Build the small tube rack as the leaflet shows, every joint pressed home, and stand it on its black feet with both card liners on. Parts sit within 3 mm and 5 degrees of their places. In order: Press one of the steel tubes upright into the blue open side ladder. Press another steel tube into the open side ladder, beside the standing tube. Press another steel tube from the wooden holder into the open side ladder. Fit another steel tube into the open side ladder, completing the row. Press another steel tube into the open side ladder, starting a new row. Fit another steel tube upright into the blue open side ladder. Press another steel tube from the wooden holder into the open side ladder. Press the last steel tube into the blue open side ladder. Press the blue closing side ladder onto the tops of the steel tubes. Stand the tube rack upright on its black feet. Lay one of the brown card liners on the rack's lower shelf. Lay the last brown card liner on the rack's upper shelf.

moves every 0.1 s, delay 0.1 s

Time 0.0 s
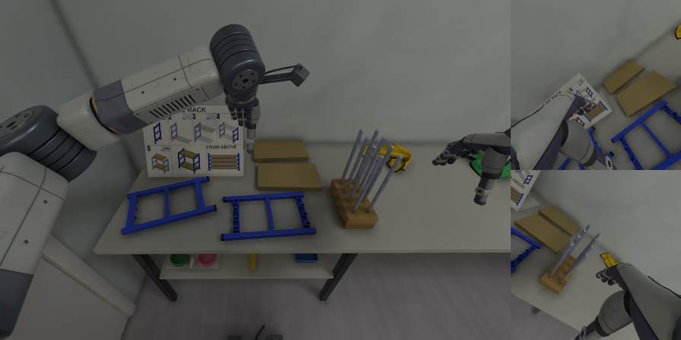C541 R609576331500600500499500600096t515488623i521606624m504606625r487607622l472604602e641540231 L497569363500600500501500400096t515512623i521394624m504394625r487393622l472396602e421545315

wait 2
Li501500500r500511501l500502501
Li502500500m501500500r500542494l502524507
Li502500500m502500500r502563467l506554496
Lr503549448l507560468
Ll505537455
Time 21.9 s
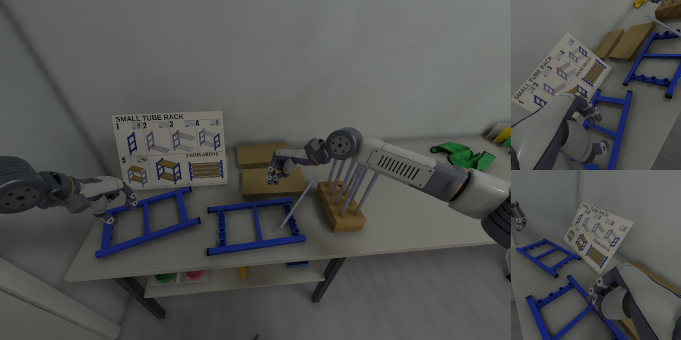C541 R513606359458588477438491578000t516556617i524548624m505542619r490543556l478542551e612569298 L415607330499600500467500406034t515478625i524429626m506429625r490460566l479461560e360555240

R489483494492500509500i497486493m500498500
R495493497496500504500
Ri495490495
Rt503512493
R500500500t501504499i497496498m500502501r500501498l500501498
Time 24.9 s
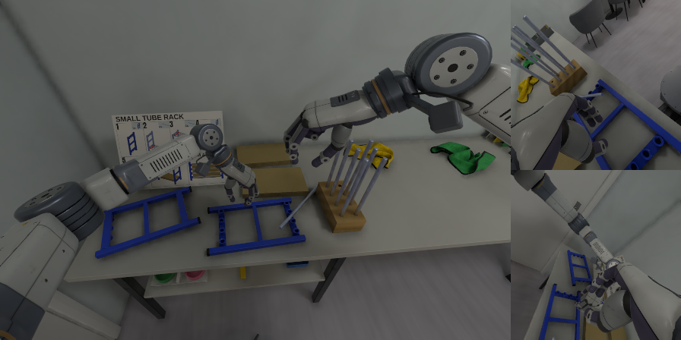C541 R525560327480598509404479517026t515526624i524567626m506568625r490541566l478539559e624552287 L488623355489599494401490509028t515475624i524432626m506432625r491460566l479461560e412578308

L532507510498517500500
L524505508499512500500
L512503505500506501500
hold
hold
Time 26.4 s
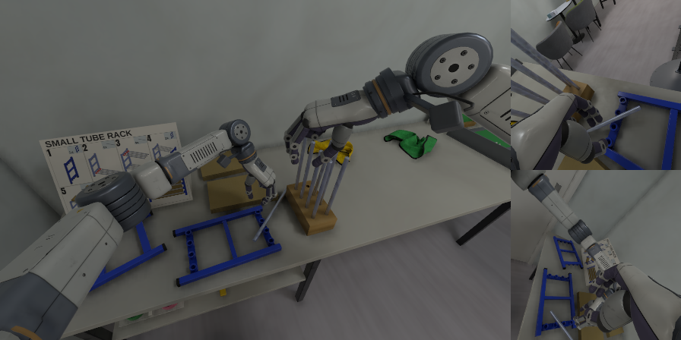C541 R525560327480598509404478517026t515526624i524567626m506568625r490541566l478539559e623552288 L502626360486599494407489534028t515475624i524432626m506432625r491460566l479461560e431577311

B520507454
B512504472
B505502488
hold
hold
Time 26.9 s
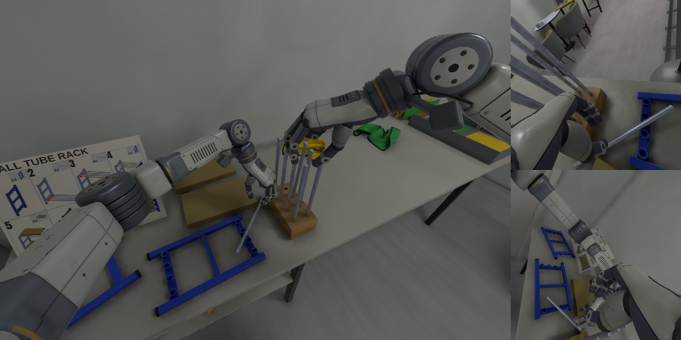C541 R525560327480598509404478517026t515526624i524567626m506568625r490541566l478539559e624552287 L502626360486599494407489534028t515475624i524432626m506432625r491460566l479461560e433577314

hold
hold
hold
hold
hold
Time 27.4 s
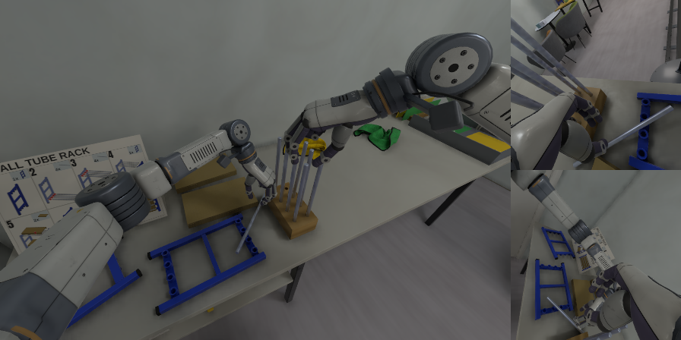C541 R525560327480598509404478517026t515526624i524567626m506568625r490541566l478539559e624552287 L502626360487599494407489534028t515475624i524432626m506432625r491460566l479461560e433577314

L498513499
L497528499
L495539498
L495538498
L495536498
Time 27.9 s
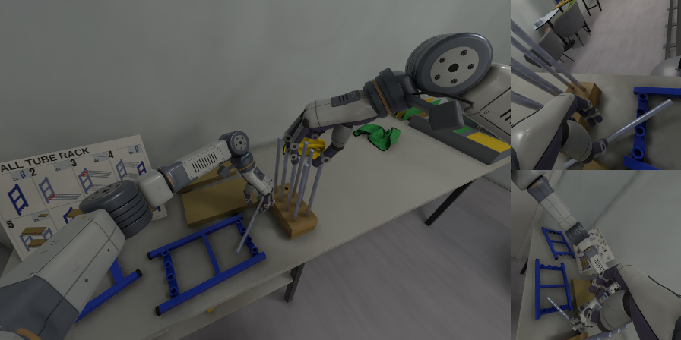C541 R525560327480598509404478517026t515526624i524567626m506568625r490541566l478539559e624552287 L501637359487599494407489534028t515475624i524432626m506432625r491460566l479461560e433582313

L496533498
L497526499
L497521499
L498513500
hold
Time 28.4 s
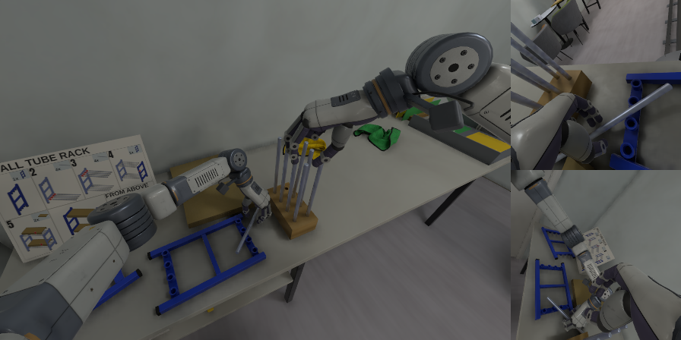C541 R525560327480598509404478517026t515526624i524567626m506568625r490541566l478539559e624552287 L499650359487599494407489534028t515475624i524432626m506432625r491460566l479461560e434589310

hold
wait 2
Lt500496500i500506500m500505500
hold
Lt500496500i500506499m500505500
Lt500496500i500506499m500505500
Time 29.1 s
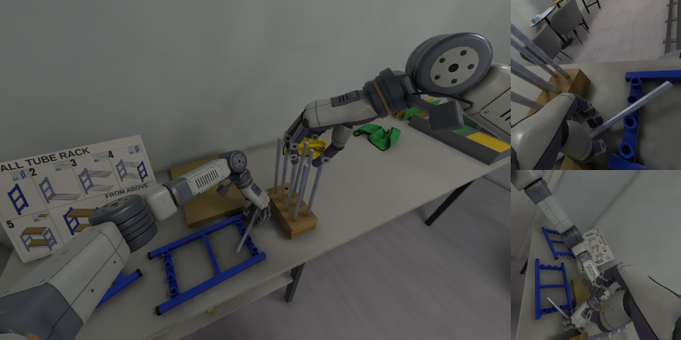C541 R525560327480598509404478517026t515526624i524567626m506568625r490541566l478539559e624552287 L499651359487599494407489534021t515472624i524436626m506435625r491460566l479461560e435589310

Li500505500m501505500
Lt500497500i500504500m501505500
Lt500496500i500505500m500505500
Li500505500m500505500
Lt500501500i500499500m500505500
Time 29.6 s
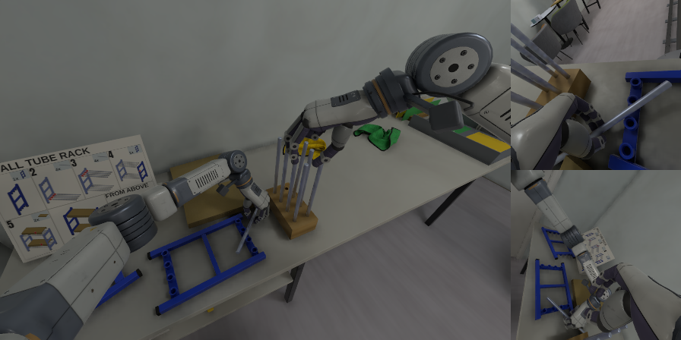C541 R525560327480598509404478517026t515526624i524567626m506568625r490541566l478539559e624552287 L499651359487599494406489534010t515467624i524443626m507443625r491460566l479461560e435589310

Lt500494498i499503498m500502498l500500499
Lt501487496i498505498m499504497r500500497l500500498
Lt501481494i498508497m499506496l500500497
Lt502483494r500500497
Li499509497m499508496r499500497l501500497
